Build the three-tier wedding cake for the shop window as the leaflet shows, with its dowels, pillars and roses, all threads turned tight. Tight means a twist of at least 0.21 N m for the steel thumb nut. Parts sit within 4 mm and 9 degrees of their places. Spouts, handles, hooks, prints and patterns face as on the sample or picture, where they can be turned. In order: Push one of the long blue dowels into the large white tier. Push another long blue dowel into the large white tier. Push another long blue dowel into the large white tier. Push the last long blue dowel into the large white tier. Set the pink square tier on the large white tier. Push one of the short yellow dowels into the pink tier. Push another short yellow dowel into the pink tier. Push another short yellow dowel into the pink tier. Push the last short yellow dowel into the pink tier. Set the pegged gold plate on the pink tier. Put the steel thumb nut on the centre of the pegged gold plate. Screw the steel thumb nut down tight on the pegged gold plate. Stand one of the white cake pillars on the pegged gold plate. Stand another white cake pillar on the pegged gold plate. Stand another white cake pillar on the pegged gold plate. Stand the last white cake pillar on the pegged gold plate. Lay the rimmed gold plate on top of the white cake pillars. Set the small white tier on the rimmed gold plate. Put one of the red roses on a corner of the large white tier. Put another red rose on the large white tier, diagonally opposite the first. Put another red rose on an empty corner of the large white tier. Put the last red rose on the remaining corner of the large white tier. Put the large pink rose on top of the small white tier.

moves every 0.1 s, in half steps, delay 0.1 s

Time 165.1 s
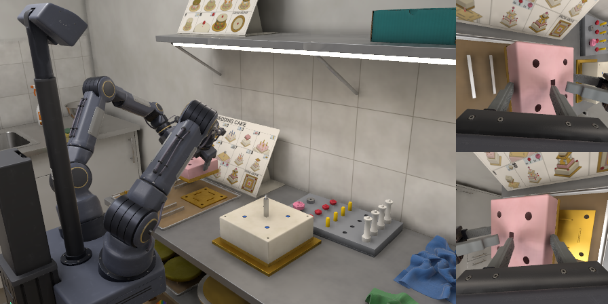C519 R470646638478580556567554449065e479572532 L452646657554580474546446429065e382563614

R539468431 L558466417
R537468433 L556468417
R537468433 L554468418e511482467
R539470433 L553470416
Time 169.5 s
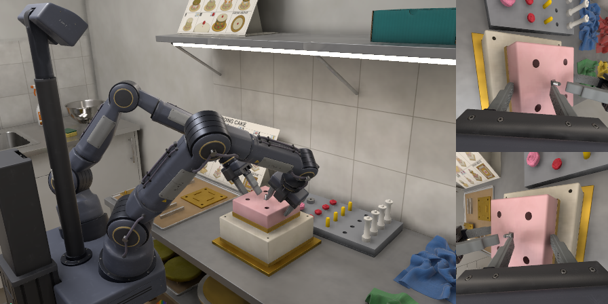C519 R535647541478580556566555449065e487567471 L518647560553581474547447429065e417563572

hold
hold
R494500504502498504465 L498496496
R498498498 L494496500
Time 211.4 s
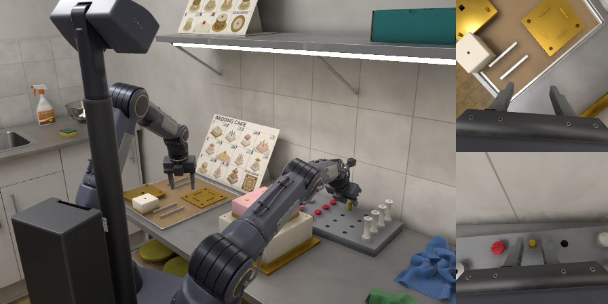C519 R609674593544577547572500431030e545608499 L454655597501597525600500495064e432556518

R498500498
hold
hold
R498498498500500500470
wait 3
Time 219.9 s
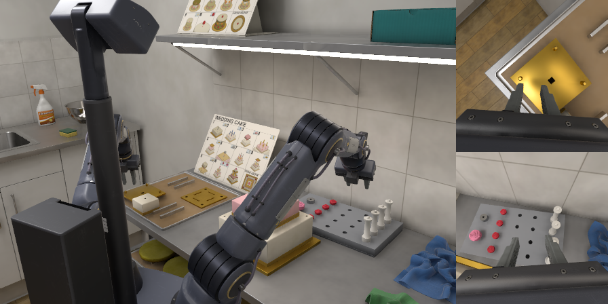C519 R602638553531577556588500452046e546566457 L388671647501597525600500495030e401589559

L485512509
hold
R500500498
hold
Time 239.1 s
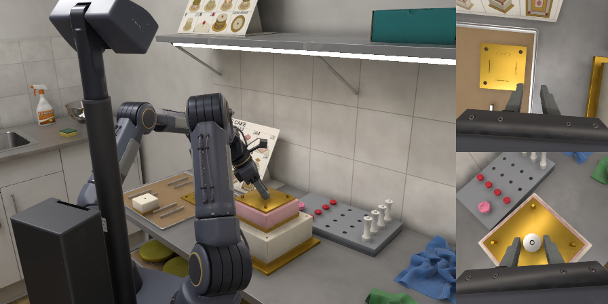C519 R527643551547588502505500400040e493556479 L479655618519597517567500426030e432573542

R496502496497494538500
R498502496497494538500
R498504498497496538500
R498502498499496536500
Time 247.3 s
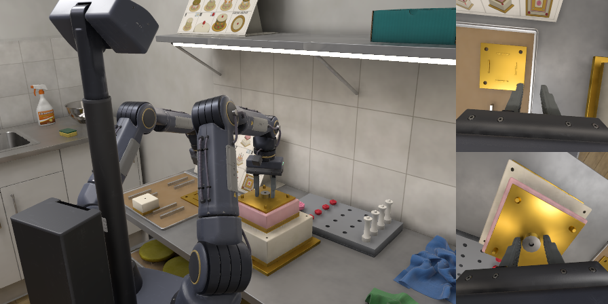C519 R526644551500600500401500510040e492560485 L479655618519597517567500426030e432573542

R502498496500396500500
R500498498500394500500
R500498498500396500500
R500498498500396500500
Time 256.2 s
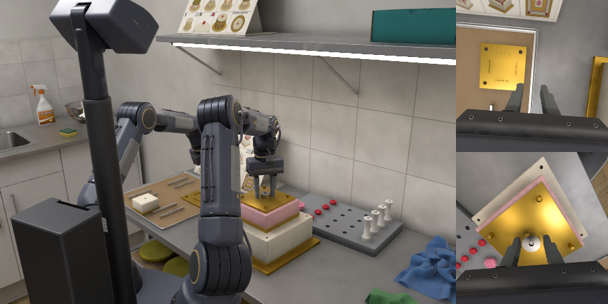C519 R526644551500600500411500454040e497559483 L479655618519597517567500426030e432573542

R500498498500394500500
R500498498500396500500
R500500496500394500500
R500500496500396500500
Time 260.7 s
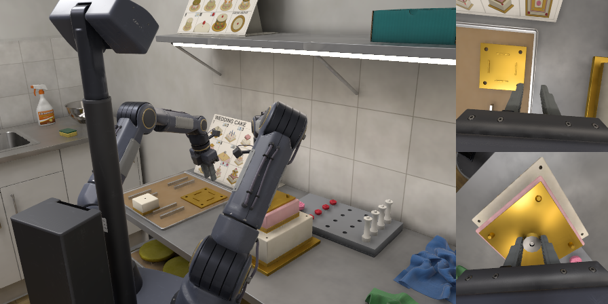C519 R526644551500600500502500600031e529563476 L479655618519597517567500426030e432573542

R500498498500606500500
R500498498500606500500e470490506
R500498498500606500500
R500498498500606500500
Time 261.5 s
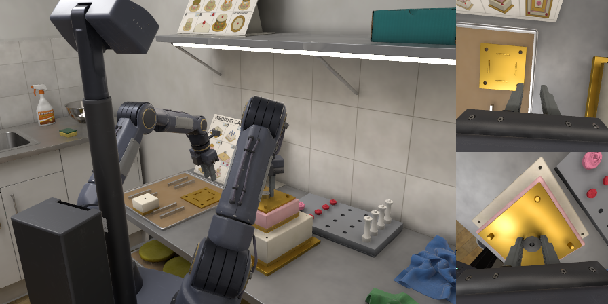C519 R526644551500600500600500497031e518559477 L479655618519597517567500426030e432573542

R498498496500606500500
R498498496500604500500
R498498496500604500500
R498498496500604500500
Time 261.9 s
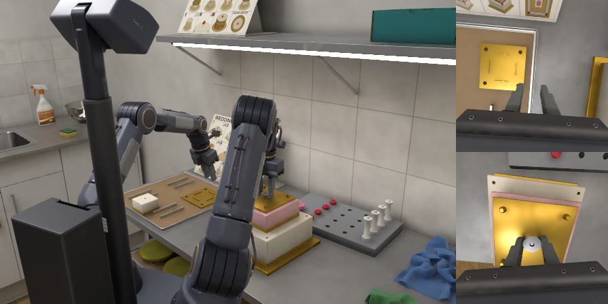C519 R526644551500600500568500426031e513558478 L479654618519597517567500426030e432573542

R498498496500604500500
R498498496500604500500
R498498498500604500500
R498498498500604500500
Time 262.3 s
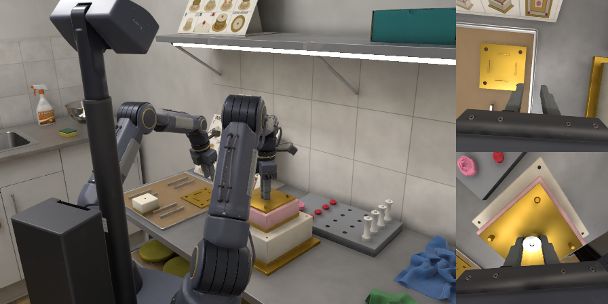C519 R527644551500600500495500400031e507558480 L479654618519597517567500426030e432573542

R498498498500604500500
R498498498500604500500
R498498498500604500500
R498498498500604500500
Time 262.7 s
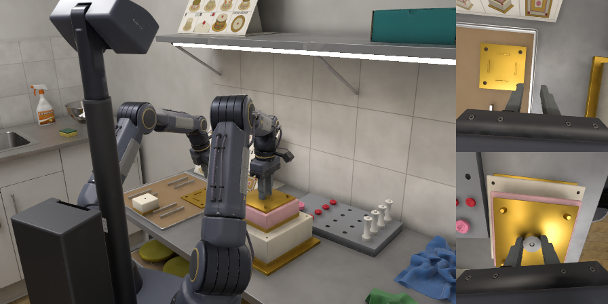C519 R526644551500600500426500432031e500558482 L479654617519597517567500426030e432573542

R498498498500606500500
R498498498500604500500
R498498498500606500500
R498498498500600500500e456514522
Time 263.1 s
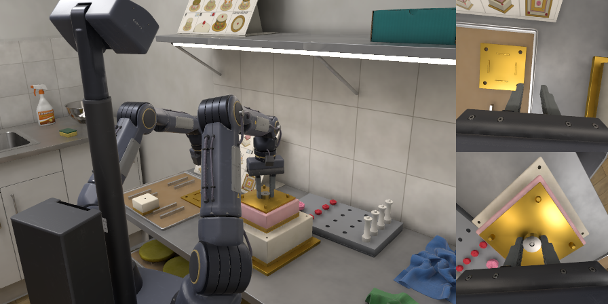C519 R526644551500600500400500506031e493560484 L479655618519597517567500426030e432573542

R498498498500560500500
R498496498500522500500
hold
hold
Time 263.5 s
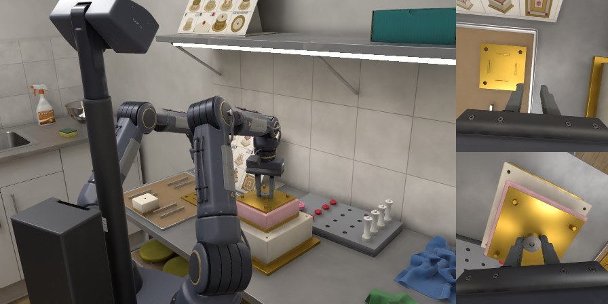C519 R526644551500600500406500533031e489561486 L479655618519597517567500426030e432573542

R498496498500498500510
R498496498500498500509
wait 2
R500498498
R502500498
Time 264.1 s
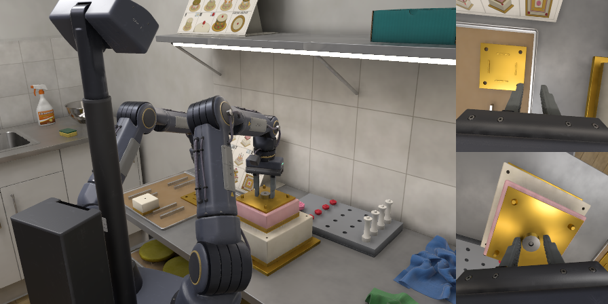C519 R526644551500600500405500532040e489561486 L479654618519597517567500426030e432573542

R502500498500492500500
R500500498500456500500
R500498498500416500500
R502498496500398500500
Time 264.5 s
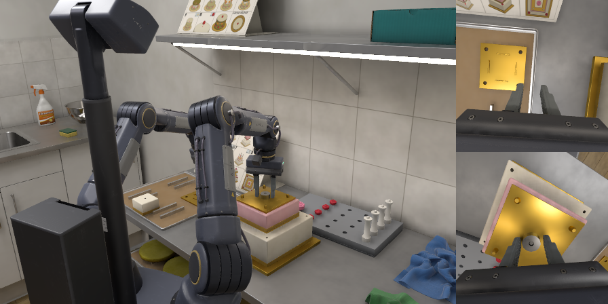C519 R526644551500600500401500511040e492560485 L479655618519597517567500426030e432573542

R500498496502394500500
R500500498502396500500
R500498498500394500500
R500498498500396500500
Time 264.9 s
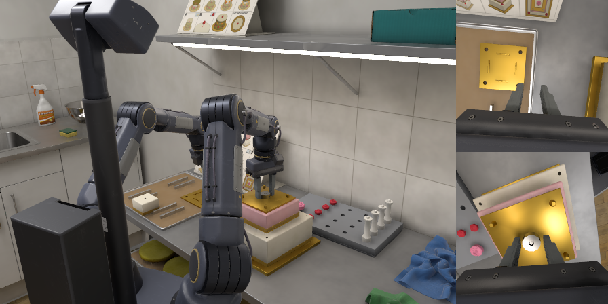C519 R526644551500600500423500436040e499558482 L479654618519597517567500426030e432573542

R500498498500396500500
R500498496500396500500
R500498496500394500500
R500500498500394500500
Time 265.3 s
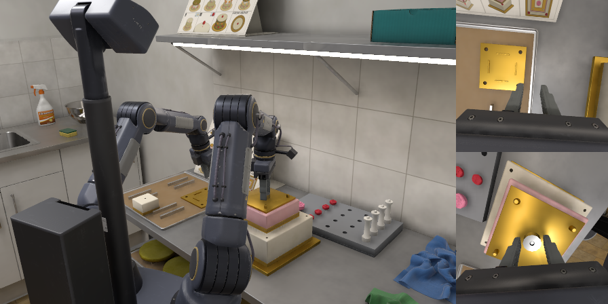C519 R526644551500600500501500400040e506558480 L479655618519597517567500426030e432573542

R500500498500396500500
R500498498500398500500
R498498498500394500500
R498498498500396500500
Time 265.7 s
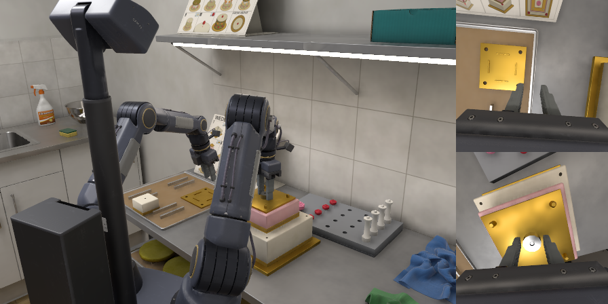C519 R526644551500600500571500430040e513558478 L479655618519597517567500426030e432573542

R500498498500394500500
R500500498500396500500
R500500498500396500500
R500498496500396500500
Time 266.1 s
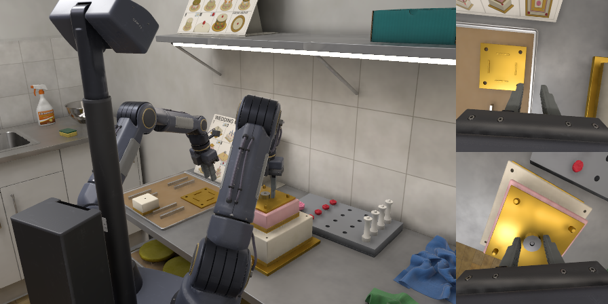C519 R526644551500600500600500492040e519559477 L479654618519597517567500426030e432573542

R500498498500396500500
R498500498500394500500
R498500498500396500500
R500498498500394500500e516508499
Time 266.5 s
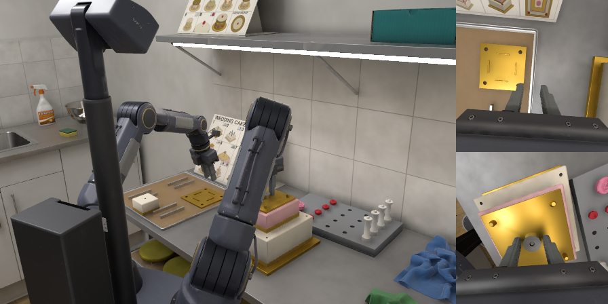C519 R526644551500600500576500565040e524561476 L479655618519597517567500426030e432573542

R500498498500396500500
R498498498500394500500
R500500498502396500500
R500500498502396500500
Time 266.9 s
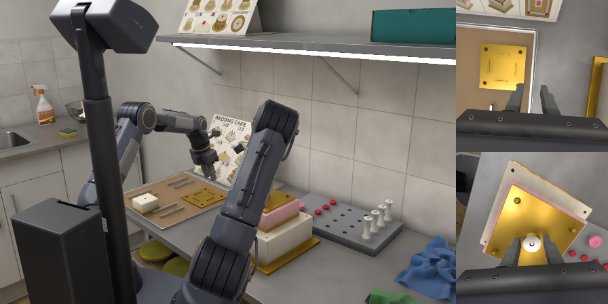C519 R526644551500600500507500600040e528563476 L479654618519597517567500426030e432573542

R500498496500396500500
R498498496500396500500
R498498498500396500500
R500500498500396500500
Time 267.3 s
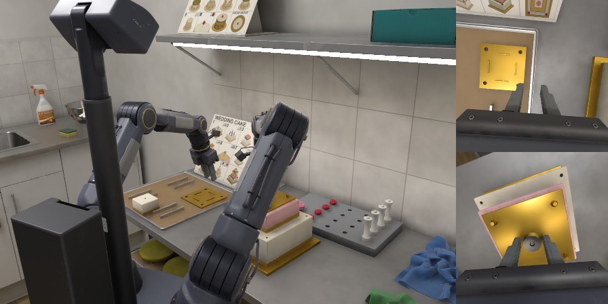C519 R526644551500600500426500568040e533565475 L479654618519597517567500426030e432573542

R500500498500404500500
R500498498500438500500
R498498498500476500500
hold
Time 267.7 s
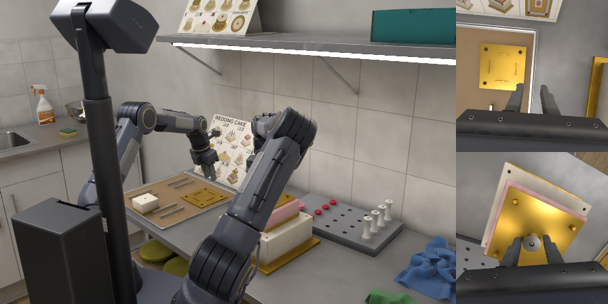C519 R526644551500600500404500528040e535567475 L479654618519597517567500426030e432573542

hold
R500498498500502500460
hold
hold
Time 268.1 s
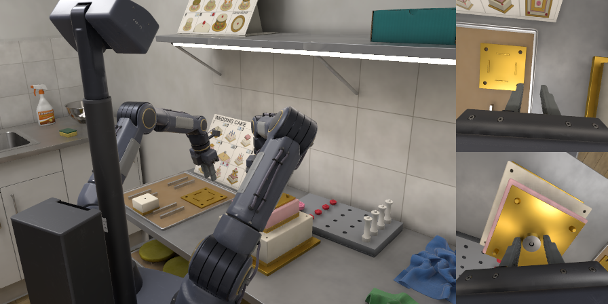C519 R526644551500600499404500528032e535567475 L479654618519597517567500426030e432573542

hold
hold
hold
R498500498502508500500
R498500498502544500500
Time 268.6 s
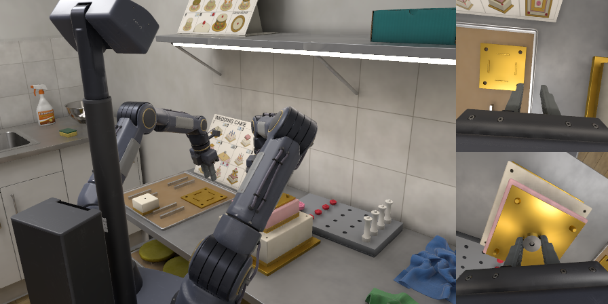C519 R526644551500600500405500530031e535567475 L479654618519597517567500426030e432573542

R498500498500582500500
R498500498500602500500
R498500498500606500500
R498498498500606500500
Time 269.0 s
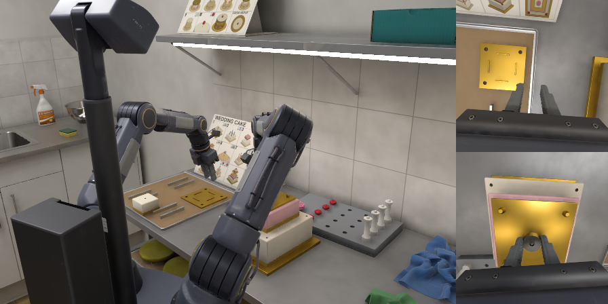C519 R526644551500600500438500578031e531565475 L479654617519597517567500426030e432573542

R498498498500604500500
R500498498500606500500
R500498498500606500500
R500498498500606500500
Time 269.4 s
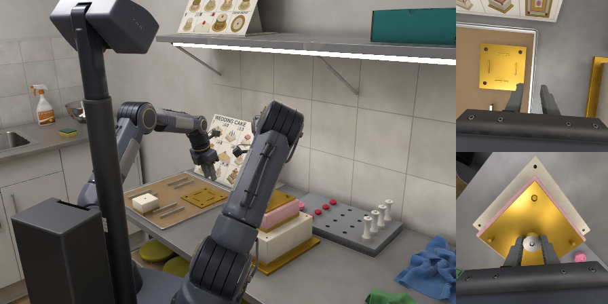C519 R526644551500600500511500599031e527562476 L479655618519597517567500426030e432573542

R498498498500608500500
R498498498500608500500
R498498498500604500500
R498498498500604500500
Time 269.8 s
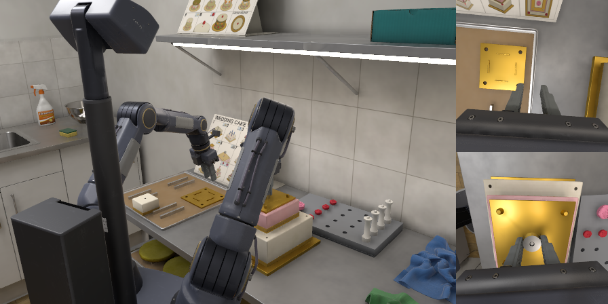C519 R526644551500600500579500561031e522560477 L479654618519597517567500426030e432573542

R498498498500606500500
R498498498500606500500
R498498496500604500500
R498498496500608500500
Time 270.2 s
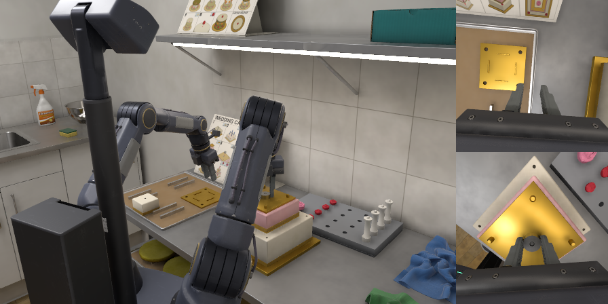C519 R526644551500600500599500488031e517559477 L479655618519597517567500426030e432573542

R498498496500606500500
R498498498500604500500
R498498498500604500500
R498498498500606500500e465498513
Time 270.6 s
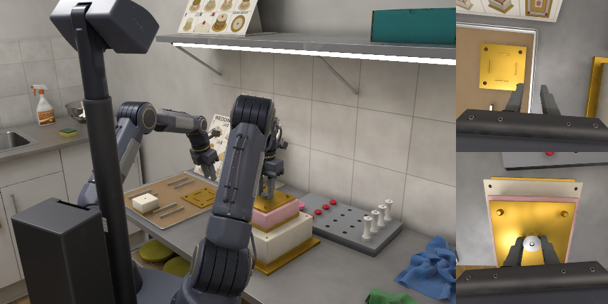C519 R526644551500600500552500415031e511558479 L479654617519597517567500426030e432573542

R498498498500606500500
R498498498500606500500
R498498498500604500500
R498498498500604500500
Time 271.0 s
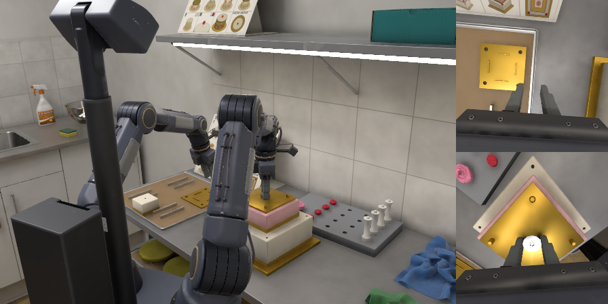C519 R526644551500600500476500403031e504558481 L479655617519597517567500426030e432573542

R498498498500606500500
R498498498500604500500
R498498498500604500500
R498498498500606500500
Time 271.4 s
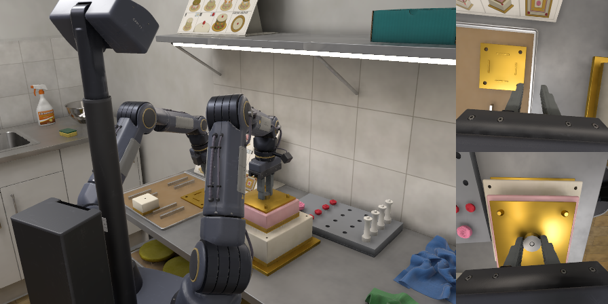C519 R526644551500600500414500448031e497559483 L479654617519597517567500426030e432573542

R498498498500606500500
R498498498500608500500
R498498496500600500500e459516519
R498498496500562500500
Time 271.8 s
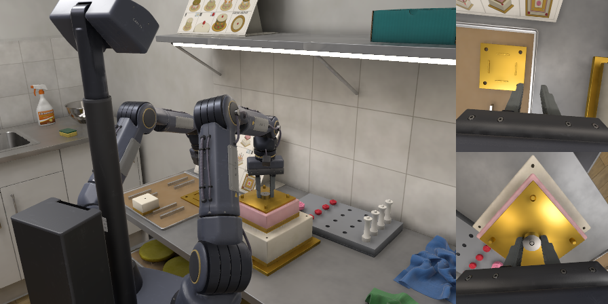C519 R526644551500600500401500513031e489561486 L479655618519597517567500426030e432573542

R498498496500526500500
hold
hold
R498498498500502500511
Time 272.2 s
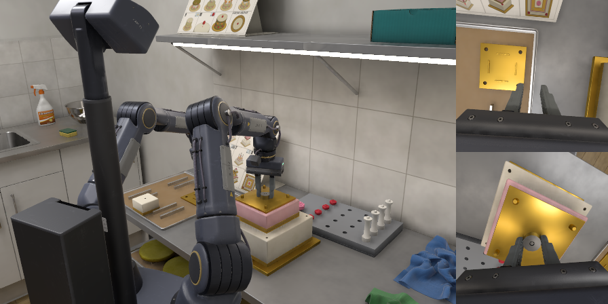C519 R526644551500600500405500532031e488561486 L479654618519597517567500426030e432573542

hold
hold
hold
hold
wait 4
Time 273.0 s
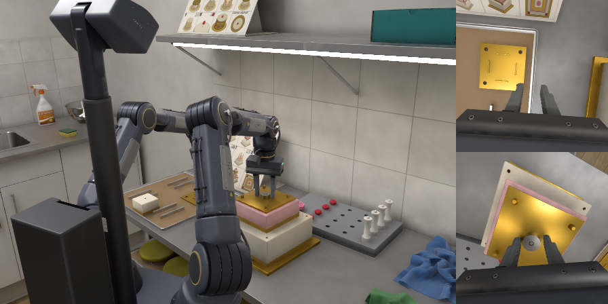C519 R526644551500600500405500532042e488561487 L479654618519597517567500426030e432573542

hold
R502500496500480500500
R500500496500442500500
R500498498500416500500
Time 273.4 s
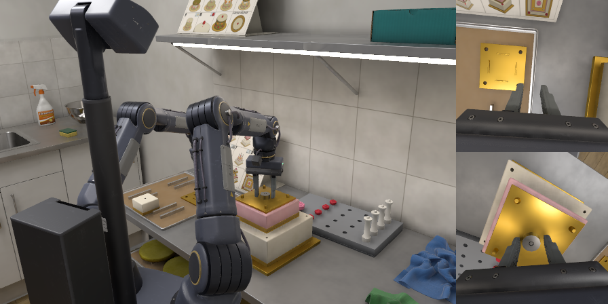C519 R526644551500600500400500505042e490560486 L479655618519597517567500426030e432573542

R500498498500408500500
R502498498500406500500
R502498496500408500500
R500498498500408500500
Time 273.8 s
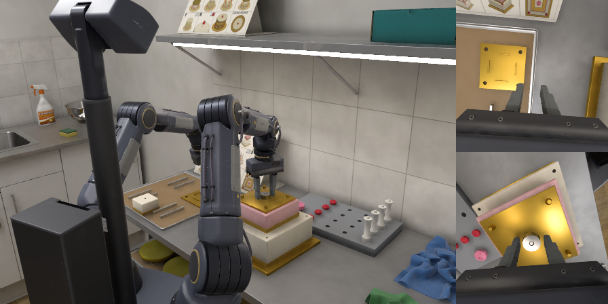C519 R526644551500600500415500447042e496559483 L479655618519597517567500426030e432573542

R500500498500406500500
R500498498500406500500
R498498496500408500500
R498490498500426500500
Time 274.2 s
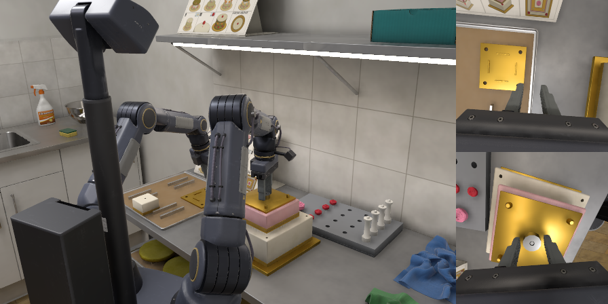C519 R526644551500600500470500405042e503558481 L479655618519597517567500426030e432573542

R500474498500464500500
R508464495500490500500
R523462492500494498500
R551472486500486498500
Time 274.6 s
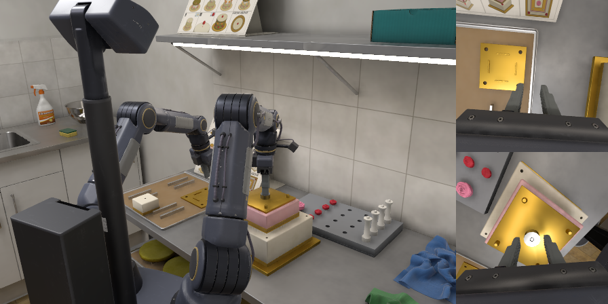C519 R528638551501600500488500401042e505557479 L479654618519597517567500426030e432573542

R581482482500478496500
R596492476500472494500
R602498476500468494500
R599504478502466494500
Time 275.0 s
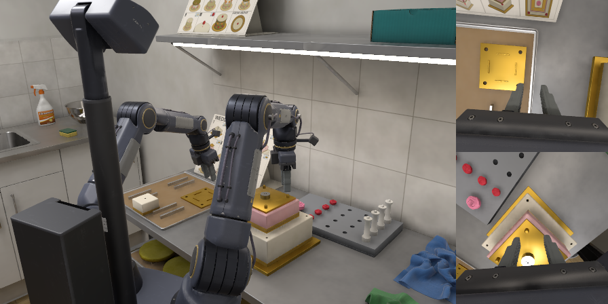C519 R548635546504600500508500400042e513558477 L479655618519597517567500426030e432573542

R599506478502466494500
R595508480502466494500
R593512483501466492500
R591514483503464492500
